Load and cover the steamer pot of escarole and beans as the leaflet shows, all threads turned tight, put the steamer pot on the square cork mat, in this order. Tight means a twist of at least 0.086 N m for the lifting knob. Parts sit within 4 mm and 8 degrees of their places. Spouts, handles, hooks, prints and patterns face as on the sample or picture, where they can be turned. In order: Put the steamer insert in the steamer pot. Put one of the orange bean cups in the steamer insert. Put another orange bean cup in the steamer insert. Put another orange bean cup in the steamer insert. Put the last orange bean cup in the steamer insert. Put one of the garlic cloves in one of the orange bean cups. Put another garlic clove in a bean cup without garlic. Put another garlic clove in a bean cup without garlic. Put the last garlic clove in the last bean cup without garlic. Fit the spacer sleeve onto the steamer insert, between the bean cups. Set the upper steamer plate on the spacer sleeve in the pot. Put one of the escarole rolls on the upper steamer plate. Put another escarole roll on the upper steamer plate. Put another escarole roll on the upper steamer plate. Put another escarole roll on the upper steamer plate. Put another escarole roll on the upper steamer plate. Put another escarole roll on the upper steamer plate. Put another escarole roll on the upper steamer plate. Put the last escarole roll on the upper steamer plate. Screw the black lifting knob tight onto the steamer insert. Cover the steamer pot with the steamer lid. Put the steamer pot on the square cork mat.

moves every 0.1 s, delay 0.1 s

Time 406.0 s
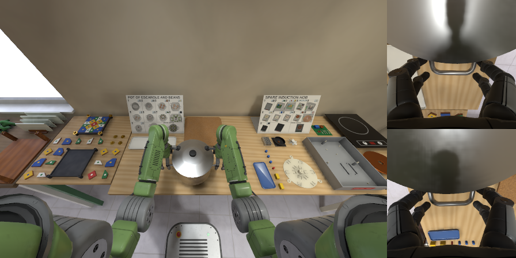C550 R537682342500600500501500600093t519445647i518554647m482555647r482446647e546631266 L460682343500600500499500400093t519555647i518446647m482445646r482555647e453630266 E500549

hold
Rt500504500i500499500m500497500r500502500 Lt500495500i500503500m500503500r500497500
Rt500509500i500493500m500491500r500508500 Lt500490500i500508500m500509500r500492500
Rt500512500i500489500m500488500r500512500 Lt500487500i500512500m500513500r500488500
Ri500489500m500488500r500512500 Lt500491500i500512500m500513500r500488500
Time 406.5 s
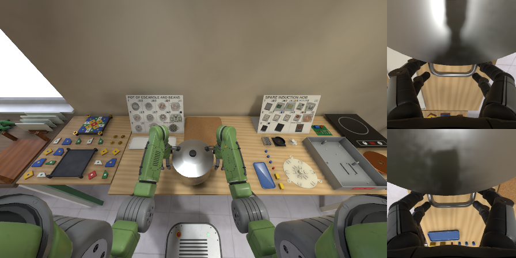C550 R537682342500600500501500600084t519451647i518551647m482550646r482449647e546631266 L460682343500600500499500400083t519548647i518450647m482450646r482550647e453630266 E500549

Rt500506500i500489500m500488500r500512500 Lt500495500i500512500m500512500r500488500
Ri500489500m500488500r500512500 Lt500509500i500512500m500512500r500488500
Rt500491500i500488500m500488500r500512500 Li500512500m500512500r500488500
Rt500495500i500499500m500498500r500503500 Lt500501500i500503500m500503500r500497500
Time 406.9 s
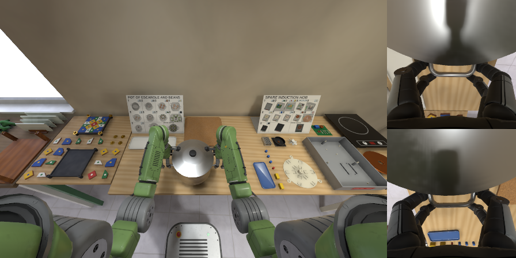C550 R537682342500600500501500600067t519456647i518539647m482534647r482465647e546631266 L460682343500600500499500400069t519550647i518465647m482466646r482535647e453630266 E500549

R500500499t500511499i500483497m500485497r500515497 Lt500481498i500520495m500519495r500481495
Rt500528496i500465489m500469489r500531489 Lt500467495i500536487m500534487r500466487
Rt500536492i500454481m500458481r500542481 Lt500464491i500543480m500541481r500458481
Rt500531492m500469485r500531485 Li500540483m500528487r500472487
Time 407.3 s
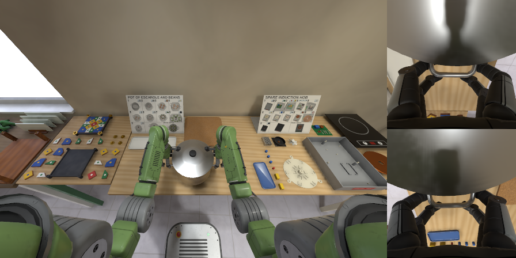C550 R538683342500600500501500600057t519460646i518533645m482514641r482485642e546631266 L460683342500600500499500400053t519541646i518472644m482489640r482512640e453630266 E500549

Rt500537488i500451478m500479489r500521489 Lt500464490i500545480m500518492r500481492
R499494500t500535489i500454481m500481491r500519491 L501495500i500543482r500482492
R499492500 L501492500m500518491
R499488500t500534490i500454482 L501489500
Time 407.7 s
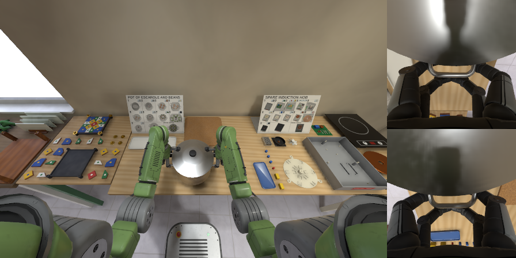C550 R538683341500600499501501600052t519463645i518531644m482505639r482495639e546631265 L460682342500600499499499400050t518538645i518472643m482495639r482505639e453630265 E500549

R499484500t500533490i500456483m500482490r500518490 L501484500t500468491i500542483m500517490r500483490
R499479499t500531492i500458485m500484492r500516492 L501478499t500470492i500540485m500515492r500485492e500495505
R499475498t500529492i500459486m500486492r500514492 L501475498t500471493i500539486m500514493r500487493e500495506
R499468498t500529493i500460487m500487493r500513493 L501469499t500472494i500538487m500513494
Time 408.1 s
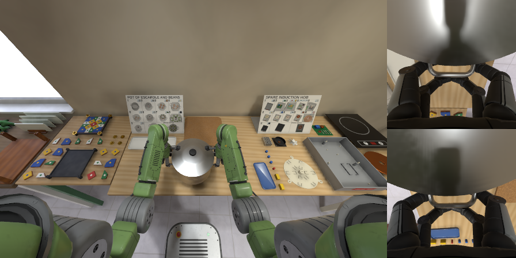C550 R538678340501600499501501600053t519462645i518532644m482505639r482494640e546629264 L460678341499600500499500400051t518538645i518471644m482495639r482505639e453629265 E500549

R499470499t500528493i500461487r500513493 L501470499i500538487m500512494r500488494
R499478499m500488493 L501477499t500473494i500537487r500489494
R499485499m500488494r500512494 L501485499
L501489500m500511494
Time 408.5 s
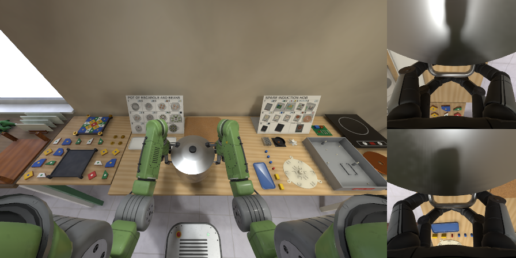C550 R538671341501600499501501600054t518462645i518532644m482505640r482494640e546626266 L460671341499600500500500400052t518538646i518471645m482495640r482506640e453627266 E500549

hold
Li500537487
hold
hold
B506498500
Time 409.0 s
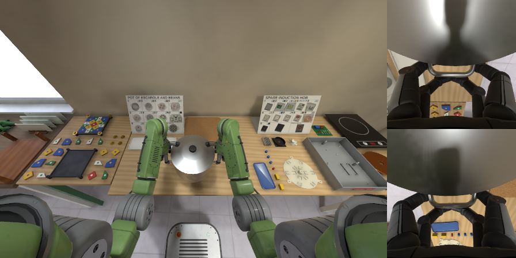C550 R538671341501600499501501600054t518462645i518532644m482505640r482494640e546626266 L460671341499600500499500400052t518538646i518471645m482495640r482506640e453626266 E500549

Rt500527494i500461488 B517495500
B528491500
B537489500
Rt500529493i500460487r500513493 B544487499
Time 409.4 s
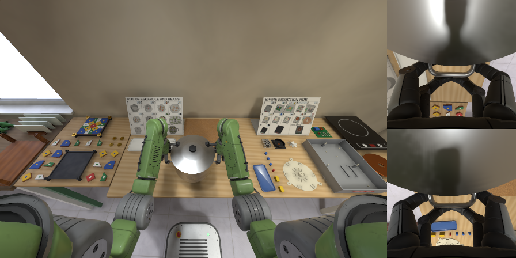C549 R538670343501600500501500600054t518462646i518532645m482505640r482494640e548626272 L460670343499600500499500400052t518538646i518471645m482495640r482506640e455626272 E500549

Ri500459486m500487493 B547486499
B546486500
B542487500
B535489500
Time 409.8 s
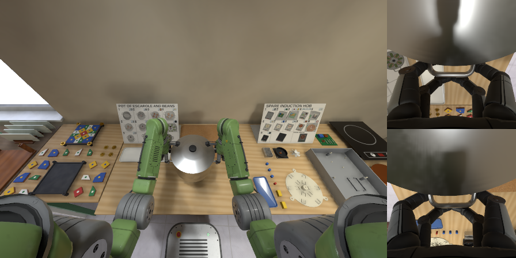C550 R537671340501600499501501600054t518462646i518532645m482505640r482494640e546626263 L459671341499600499499499400052t518538646i518471645m482495640r482506640e452626264 E500549

B525492500
Ri500460487 B514496500
hold
hold
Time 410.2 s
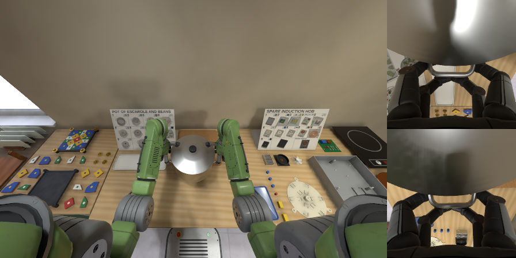C550 R537671340500600499501501600054t518462646i518532645m482505640r482494640e545626263 L459670340499600500499500400052t518538646i518471645m482495640r482506640e452626264 E500549

hold
hold
hold
R500495502
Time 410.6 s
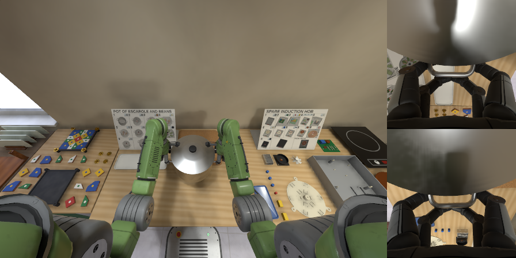C550 R538670341501600500501500600054t518462646i518532645m482505640r482494640e547626267 L460670342499600500499500400052t518538646i518471645m482495640r482506640e453626267 E500549

hold
hold
hold
L500492496
